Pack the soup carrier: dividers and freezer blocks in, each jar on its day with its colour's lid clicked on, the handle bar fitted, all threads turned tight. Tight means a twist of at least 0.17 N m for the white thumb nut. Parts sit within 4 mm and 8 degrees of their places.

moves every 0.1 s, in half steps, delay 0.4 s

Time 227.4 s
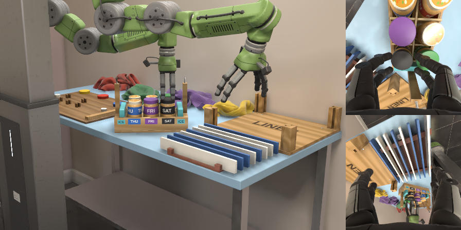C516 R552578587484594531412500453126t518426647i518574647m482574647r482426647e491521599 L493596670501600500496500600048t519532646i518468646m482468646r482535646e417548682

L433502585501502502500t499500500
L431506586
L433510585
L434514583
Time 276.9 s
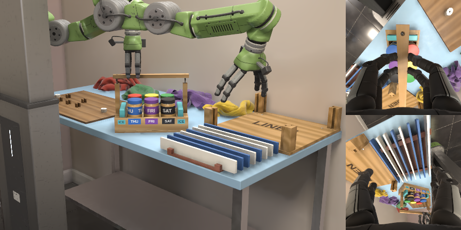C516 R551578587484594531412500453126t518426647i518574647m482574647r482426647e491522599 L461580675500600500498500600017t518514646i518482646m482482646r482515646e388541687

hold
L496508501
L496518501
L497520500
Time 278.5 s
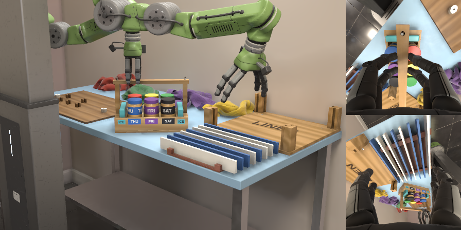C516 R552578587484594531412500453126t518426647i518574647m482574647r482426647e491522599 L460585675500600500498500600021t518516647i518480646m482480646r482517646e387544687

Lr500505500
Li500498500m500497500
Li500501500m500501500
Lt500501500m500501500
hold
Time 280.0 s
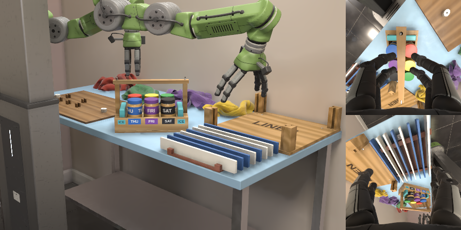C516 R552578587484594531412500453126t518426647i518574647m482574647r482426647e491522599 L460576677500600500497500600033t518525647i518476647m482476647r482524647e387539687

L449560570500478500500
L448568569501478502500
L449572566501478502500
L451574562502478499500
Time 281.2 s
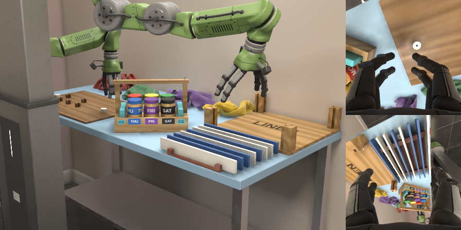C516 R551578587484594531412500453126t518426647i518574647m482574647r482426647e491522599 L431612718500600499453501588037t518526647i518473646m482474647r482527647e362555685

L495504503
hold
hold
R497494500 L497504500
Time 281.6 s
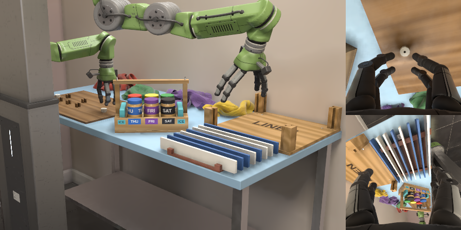C516 R551578587484594531412500453126t518426647i518574647m482574647r482426647e491522599 L427619724500600500447500585037t518526647i518473646m482474647r482527647e361556684

L496512501
L497522502
L498528501
L497524500
L497516500
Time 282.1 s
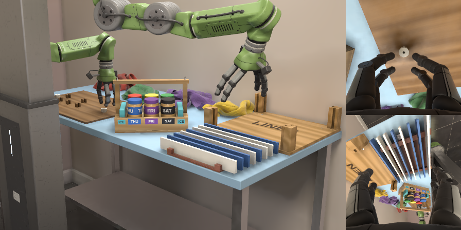C516 R552577587484594531412500453126t518426647i518574647m482574647r482426647e491522599 L427620724500600500447500585037t518526647i518473646m482473647r482527647e361556683

L497510500
hold
hold
Lt500496500i500502500m500503500r500497500
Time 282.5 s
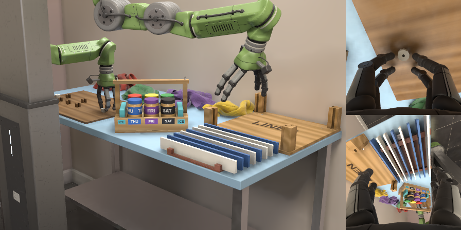C516 R552577587484594531412500453126t518426647i518574647m482574647r482426647e491522599 L426626724500600500447500585037t518526647i518473646m482474647r482527647e361557684

Lt500494500i500505500m500505500r500495500
Lr500495500
Lt500495500i500504500m500505500r500495500
Li500505500m500505500r500495500
Lt500497499i500502499m500503499r500497499
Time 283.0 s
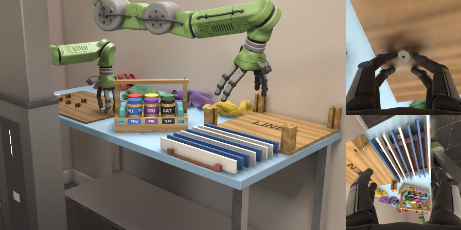C516 R552577587484594531412500453126t518426647i518574647m482574647r482426647e491522599 L426626724500600500447500585036t518526647i518474646m482474647r482527647e361557684

Lt500493498i500508498m500508498r500492498
Lt500489496i500514495m500513495r500487495
Lt500488495i500517494m500515494r500485494
Lt500489496m500511496r500489496
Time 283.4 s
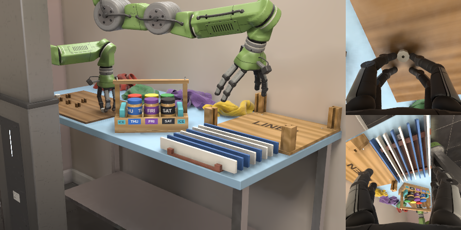C516 R552577587484594531412500453126t518426647i518574647m482574647r482426647e491522599 L427626724500600500447500585024t518519647i518479646m482480647r482521647e361557684

Lt500492497i500512496m500502500r500498500
Lt500494498i500509497m500496502r500504502
Lt500496499i500507499m500494503r500506503
Lt500497499i500505499m500494502r500506502
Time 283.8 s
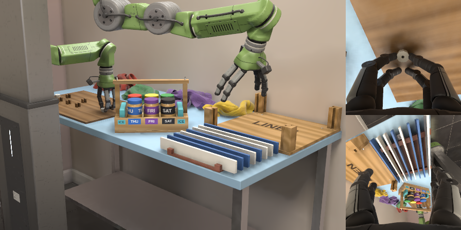C516 R552577587484594531412500453126t518426647i518574647m482574647r482426647e491522599 L427626724500600500447500585020t518516646i518481646m482493642r482507642e361557684

Lt500497499i500504499m500494502r500506502
Lt500498499i500504499
L497502500i500503499m500496501r500504501
Lt500498500
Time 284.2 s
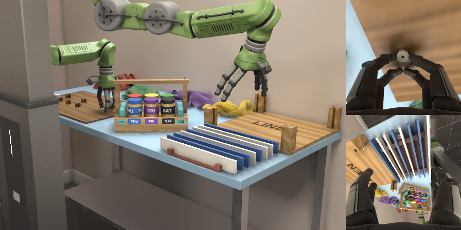C516 R552577587484594531412500453126t518426647i518574647m482574647r482426647e491522599 L427626724500600500447500585021t518517646i518480646m482490644r482511644e361557684

Lt500497499i500505499m500500501r500500501
Lt500494499i500509498m500505499r500495499
Lt500494498
L498494501t500495499i500506498m500502499r500498499
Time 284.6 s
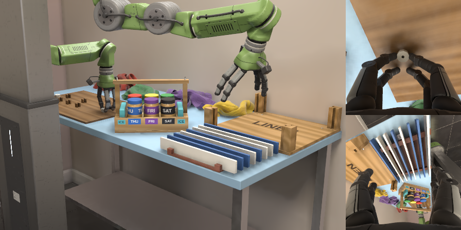C516 R552577587484594531412500453126t518426647i518574647m482574647r482426647e491522599 L427626724500600500447500585022t518518646i518480646m482485645r482515645e361557684

L498480501t500496499i500505499m500498500r500502500
L503460498499498498500t500497499i500504499m500496501r500503501
L511444492499494498500t500498499i500503499r500504501
L527432486500488500500i500503499m500497501
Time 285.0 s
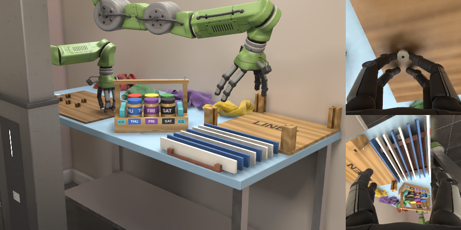C516 R552577587484594531412500453126t518426647i518574647m482574647r482426647e491522599 L426626724500600500447500585021t518517647i518481646m482488645r482512645e361557684

L544428476500480500500
L558430468500474500500i500502499r500502500
L568434464498470501500m500498500
L574438462498468501500
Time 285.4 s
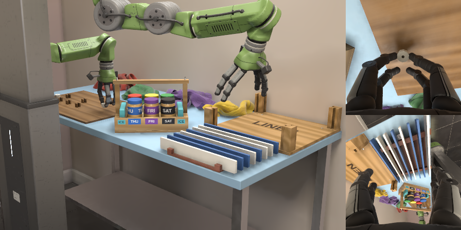C516 R552577587484594531412500453126t518426647i518574647m482574647r482426647e491522599 L429617723500600500444500583022t518518647i518480647m482485646r482515646e362556685

L575440461497468500500t500497499i500505499m500501500r500499500
L576444458499468498500t500495499i500509498m500505499r500495499
R496498501 L576446458500466500500t500493498i500511497m500508498r500492498
L577448460500466500500i500510497m500506498r500494498e578468506
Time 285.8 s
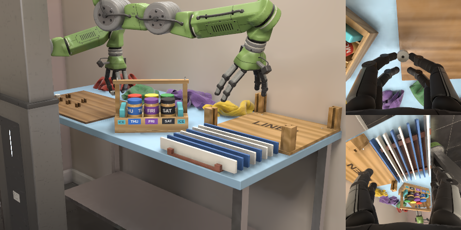C516 R551577587484594531412500453126t518426647i518574647m482574647r482426647e491522599 L440603717500600500431500572022t518518647i518480647m482483646r482517646e370554689

L579448459499468498500t500495498i500507498m500501499r500499500e576456503
L579450456499468498500t500496499i500505499m500497501r500503501e575454498
L580452458499468498500t500497499i500504499m500496502r500504502e578454496
L580456458499468498500i500503499m500496501r500504501e580460492
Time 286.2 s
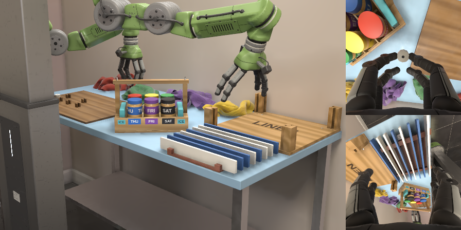C516 R552577587484594531412500453126t518426647i518574647m482574647r482426647e491522599 L457591708500600500415499553021t518517647i518481646m482486645r482514645e385551692

L582460457499466498500t500498499m500497501r500503501e582464491
L585466454499466498500i500503499r500503500
L587472453500466497500i500503499m500498500
L582482457500468497500i500502499m500498500r500502500
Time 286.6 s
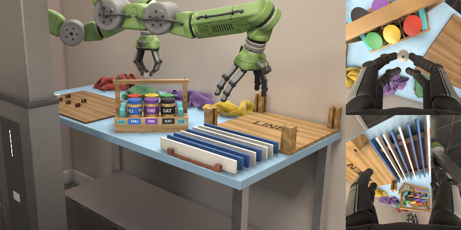C516 R552577587484594531412500453126t518426647i518574647m482574647r482426647e491522599 L478580698499600500404499527021t518518647i518480647m482486645r482514645e407538692

L573494461499470496500
L556504468499476496500i500504499m500501500r500499500
L538508478499482498500t500495499i500508498m500505499r500495499
L521508488499490498500t500493498i500511497m500507498r500493498
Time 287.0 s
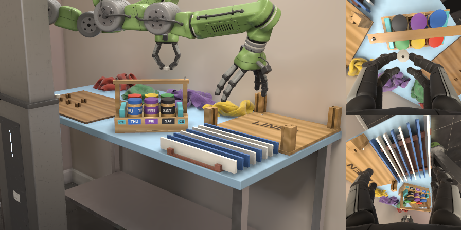C516 R552577587484594531412500453126t518426647i518574647m482574647r482426647e491522599 L495574689499600500400499505022t518518647i518480647m482484646r482517646e421533689

Lt500494498i500509497
Lt500495498i500507498m500501500r500498500
L496500501499500498500t500496499i500505499m500498501r500502501
Lt500497499i500504499m500496501r500504501
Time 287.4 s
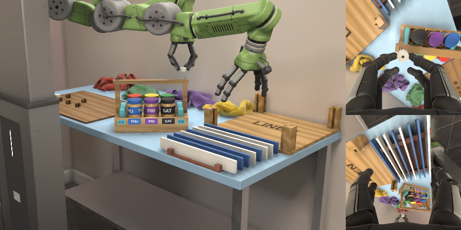C516 R552577587484594531412500453126t518426647i518574647m482574647r482426647e491522599 L509574681499600500401499485021t518517647i518480646m482485645r482515645e434528686

Lr500504501
L497504502t500498499i500503499m500497501
L495512503m500497501r500503501
L495516503
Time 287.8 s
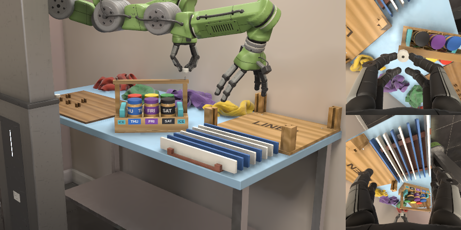C516 R551577587484594531412500453126t518426647i518574647m482574647r482426647e491522599 L509574681500600500401500484021t518517647i518480647m482488645r482512645e434528686

L496512501i500502499
L497506500
L497506500502500499500
L496506501i500504499m500501500r500499500
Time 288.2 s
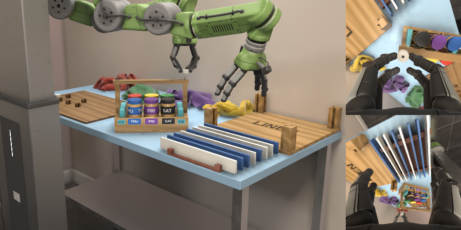C516 R552577587484594531412500453126t518426647i518574647m482574647r482426647e491522599 L509576681500600500401500484022t518518647i518480647m482484646r482516646e433530686

L496506501t500497499i500506498m500502499r500498499
L496508501t500496499i500507498m500503499r500497499
L497506500
L497504500
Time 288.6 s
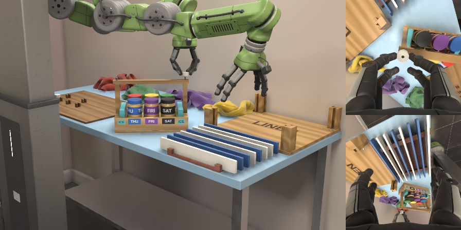C516 R552577587484594531412500453126t518426647i518574647m482574647r482426647e491522599 L509578681500600500401500484022t518517647i518479646m482483646r482517646e433530686

Li500505499
Lt500496499i500503499m500499500r500501500
Lt500497499r500502501
Li500502500m500498501
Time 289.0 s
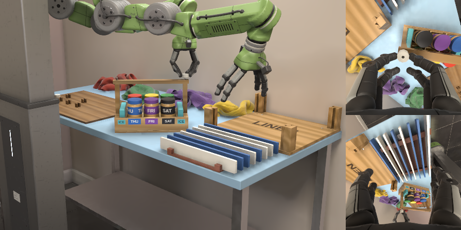C516 R552577587484594531412500453126t518426647i518574647m482574647r482426647e491522599 L509580681500600500401500484021t518518647i518481646m482485645r482515645e433531686

Lm500498501r500502501
hold
L496498501t500497499
Li500501499m500499500r500501500
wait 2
Li500502500
Li500503500m500501500r500499500
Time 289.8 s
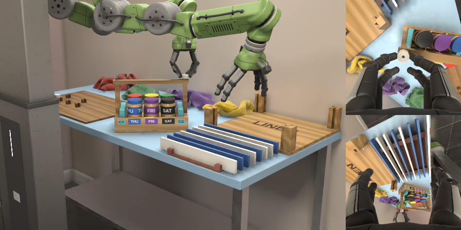C516 R552577587484594531412500453126t518426647i518574647m482574647r482426647e491522599 L509580681500600500401500484022t518518647i518480646m482483646r482517646e433531686

L497500500t500496499i500505499m500502499r500498499
L498502501500502500500
L501502502500522500500i500503499m500501500r500499500
L503500500500546500500t500497499m500499500r500501500
L507500500500572500500i500502500m500499501
L512500496500594500500
L513500494500604500500i500502500
L510500490500606500500
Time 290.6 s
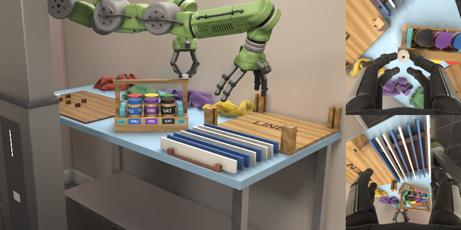C516 R551577587484594531412500453126t518426647i518574647m482574647r482426647e491522599 L510581681500600500400500496021t518518647i518481646m482484646r482516646e433531686

L509498489499606498500
L507498485500606497500
L503498483500606497500
L500498483500606500500m500499500r500501501
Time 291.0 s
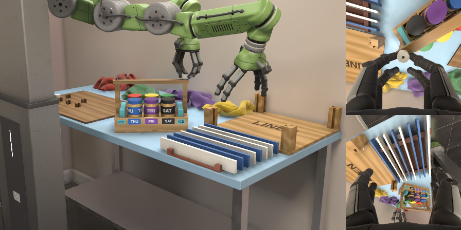C516 R552577587484594531412500453126t518426647i518574647m482574647r482426647e491522599 L513581680499600500421500561022t518518647i518480647m482483646r482517646e436527685

L496498483500606500500e503478490
L493498483500606500500
L488500484500604500500
L487500485499604498500
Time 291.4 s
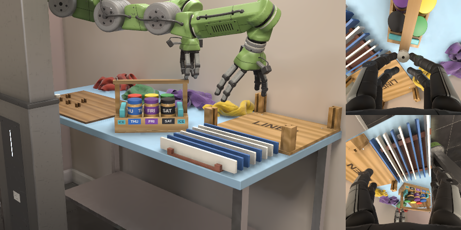C516 R551577587484594531412500453126t518426647i518574647m482574647r482426647e491522599 L514581677500600500488500599022t519518647i518480647m482483646r482517646e437524684

L484498487499606498500
L481498491502606499500t500498500
L481500494502606499500
L480500497500606500500
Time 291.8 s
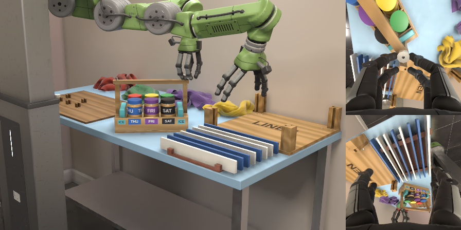C516 R552577587484594531412500453126t518426647i518574647m482574647r482426647e491522599 L514581674500600500562500578022t519518647i518480647m482482646r482518647e437521682

L478498501500606500500
L479498505500606500500
L481500508500606500500e490484503
L483500510500606500500t500497499
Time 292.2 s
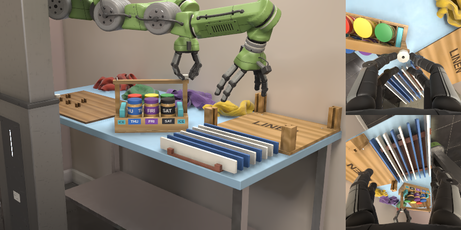C516 R552577587484594531412500453126t518426647i518574647m482574647r482426647e491522599 L511581672500600500599500510022t519518647i518480647m482482646r482518647e434520682

L485498513500604500500
L488498514500604500500e495498506
L492500516500606500500e499502506
L493498517500606500500e499504506
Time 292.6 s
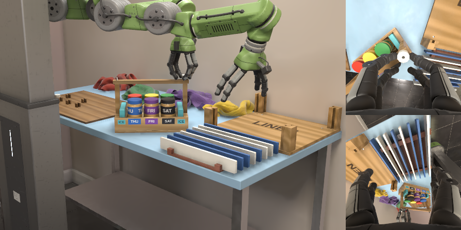C516 R552577587484594531412500453126t518426647i518574647m482574647r482426647e491522599 L507581674500600500570500429022t519518647i518480647m482482646r482518647e429518683

L496498518502606499500
L500500517502602499500e506492505
L502498513500584500500e510496503
L501498509500560500500t500498500i500501500e510498503
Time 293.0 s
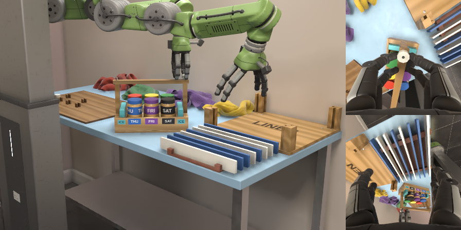C516 R552577587484594531412500453126t518426647i518574647m482574647r482426647e491522599 L505581677500600499499499400022t519518647i518480647m482482646r482518647e428518684

L499498506500532500500t500499500e507496500
L497498502500512500500t500501500i500499500r500501500
Li500499500m500498500r500502500
Lt500502500i500497500m500497500r500503500
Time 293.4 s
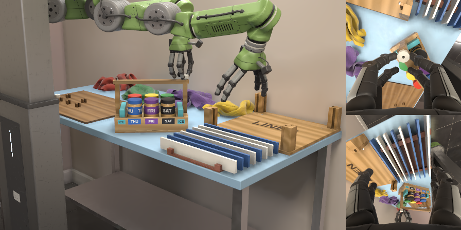C516 R551577587484594531412500453126t518426647i518574647m482574647r482426647e491522599 L506581679500600500444500417022t519518647i518480647m482482646r482518647e428518685

Lt500503500i500497500m500496500r500503500
Lt500506499i500494500m500494500r500506500
Lt500506499m500494500r500506500
hold
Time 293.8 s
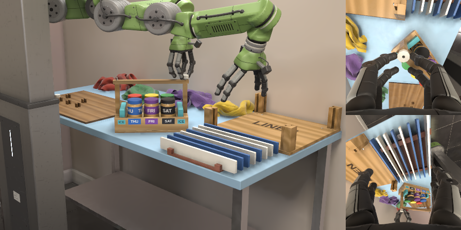C516 R552577587484594531412500453126t518426647i518574647m482574647r482426647e491522599 L506581680500600500436500423025t519520648i518479647m482481646r482520647e429517685

Lt500501500i500499500
L497498500500496500500
L495498496500478500500
L493496493500454500500
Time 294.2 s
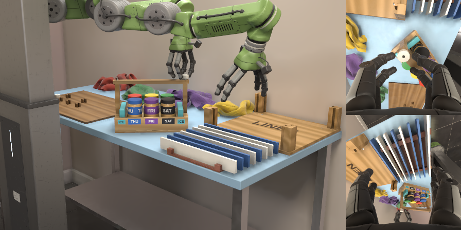C516 R552577587484594531412500453126t518426647i518574647m482574647r482426647e491522599 L506581680500600500436500423037t519526647i518474647m482475646r482525647e429517685

L492496489500428500500
L494496487500408500500
L494498485500398500500
L498498484500394500500
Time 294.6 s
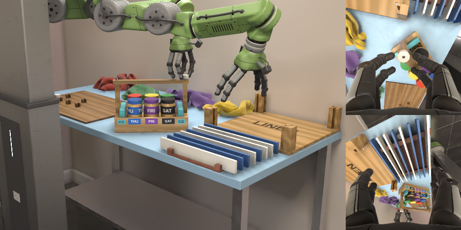C516 R552577587484594531412500453126t518426647i518574647m482574647r482426647e491522599 L506581679500600500451500413037t519526647i518473647m482474646r482526647e428518685

L501498484500396500500
L504498485500396500500
L506498488500396500500
L507498490500394500500
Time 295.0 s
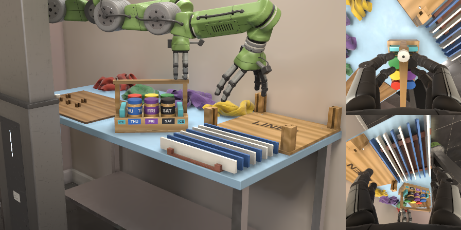C516 R551577587484594531412500453126t518426647i518574647m482574647r482426647e491522599 L506580676500600500522500402037t519526647i518473647m482474646r482526647e428522684

L509498491500394500500
L511498495502396499500
L513498498502396499500
L513498501500396500500
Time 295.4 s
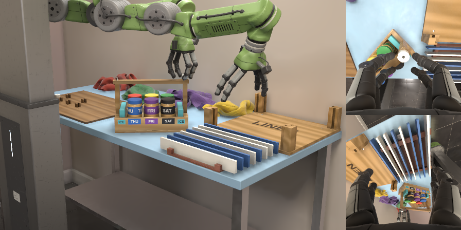C516 R552577587484594531412500453126t518426647i518574647m482574647r482426647e491522599 L507580673500600500579500438037t519526647i518473647m482474646r482526647e430523683

L513498505499396498500
L511498509499396498500
L508498511500394500500
L506498513500394500500
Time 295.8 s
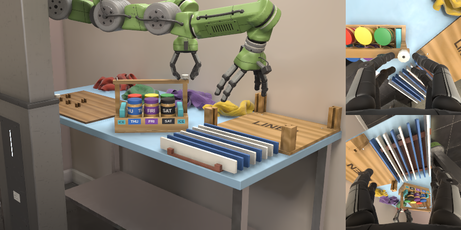C516 R552577587484594531412500453126t518426647i518574647m482574647r482426647e491522599 L511580672500600500598500522037t519526647i518473647m482474646r482526647e434525682

L504498512500396500500
L502498513500396500500
L499498516500396500500
L496496518499396498500
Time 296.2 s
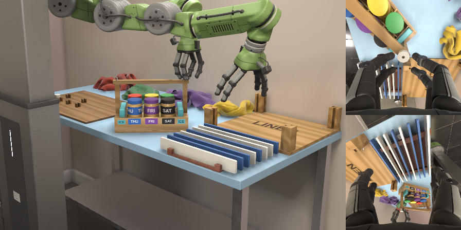C516 R552577587484594531412500453126t518426647i518574647m482574647r482426647e491522599 L514580674500600500561500579037t519526647i518473647m482474646r482526647e436525682

L492498516500396500500
L488500514500394500500
L486498512500394500500
L484500512500396500500
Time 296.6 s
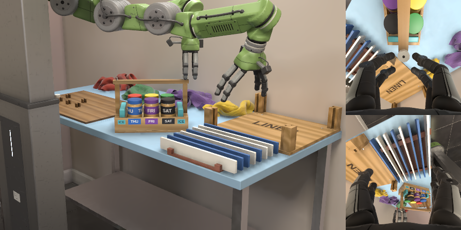C516 R552577587484594531412500453126t518426647i518574647m482574647r482426647e491522599 L515580678500600500478500598037t519526647i518473647m482474646r482526647e437527684

L484498509500396500500
L482498506500400500500
L482498503500418500500
L486498500500440500500
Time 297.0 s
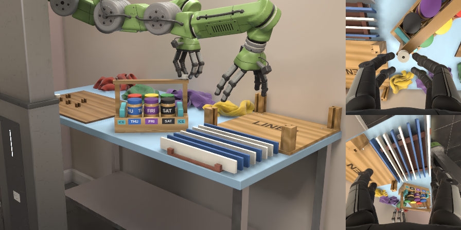C516 R552577587484594531412500453126t518426647i518574647m482574647r482426647e491522599 L513581680500600500421500561037t519526647i518473647m482474646r482526647e436529685

L491498501500468500500
L496498501500490500500
hold
hold
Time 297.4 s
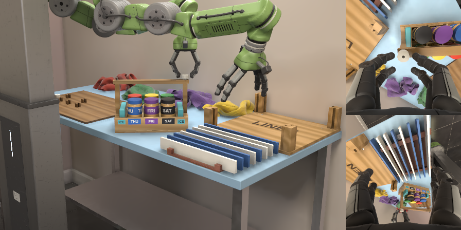C516 R552577587484594531412500453126t518426647i518574647m482574647r482426647e491522599 L510580681500600500400500495037t519526647i518473647m482474646r482526647e434533686

L496500498
Lt500496500i500504500m500502500r500497500
Lt500494500i500506500m500505500r500495500
Li500506500r500495500
Lt500495499i500506499m500505500r500495500
